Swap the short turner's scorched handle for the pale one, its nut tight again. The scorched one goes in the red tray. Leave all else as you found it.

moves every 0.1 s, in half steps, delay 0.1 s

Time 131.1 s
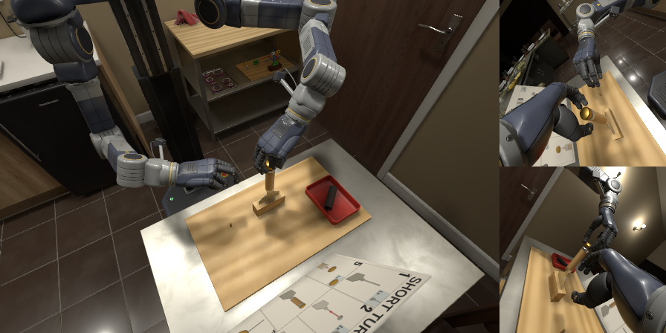C552 R477637345557582505582443507044t515517625i524576626m506576626r490540566l479539560e377639389 L508621349501600501569499572037t515479624i524428625m507427625r490459563l479461557e543568441

L496498500498418500500r500500502l500500502
L496498500498428500500
L498498502498434500500r500501501e492442497
L496500502500436502500r500501501e497476494
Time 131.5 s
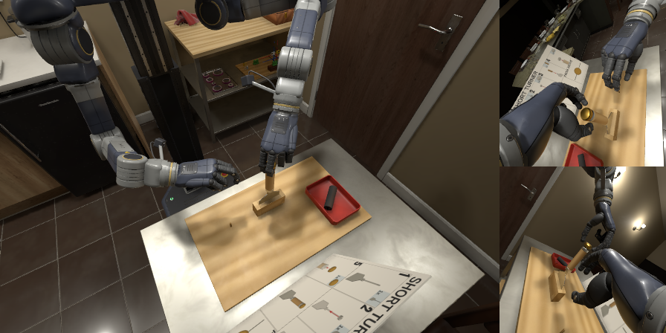C552 R477637345557582505582443507044t515517625i524576626m506576626r490540566l479539560e377639388 L508621349501600500520500598037t515479624i524428625m507427625r490459565l478461559e542552445

L496500502500434502500e496494480
L498500500500430500500
L498496498498424498500
L498496498498414498500e481488438
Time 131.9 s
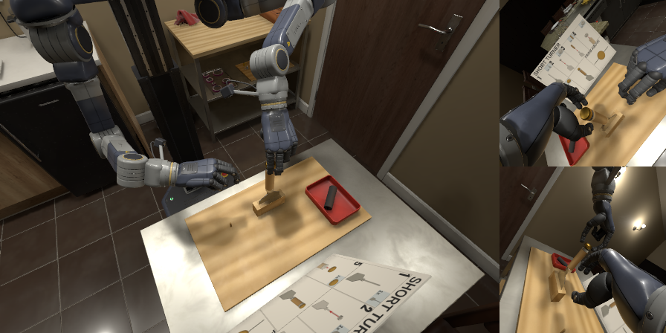C552 R477637345557582505582443507044t515517625i524576626m506576626r490540566l479539560e377638389 L508621350500600500468500595037t515479624i524428625m507427625r490460566l478461559e540550439

L498498500500406500500
L498498500500400500500e462502406
L498498500500394500500
L498500502502392500500e450516407
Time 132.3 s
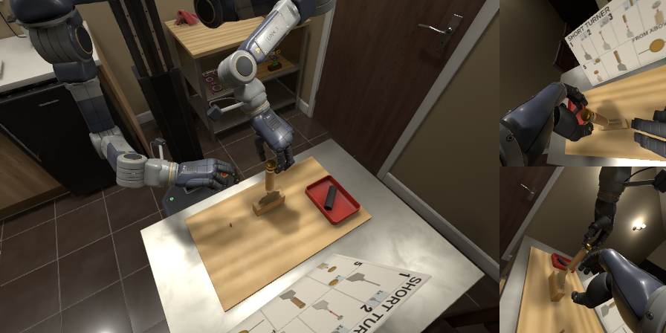C552 R477637345557582505582443507044t515517625i524576626m506576626r490540566l479539560e377638389 L508621349500600499413501549037t515479624i524428625m507427625r490460566l478461559e533550421

L498502502502392500500
L498500504502390500500e441514422
L497502506502390502500e434484431
L496498504502392500500e427464440
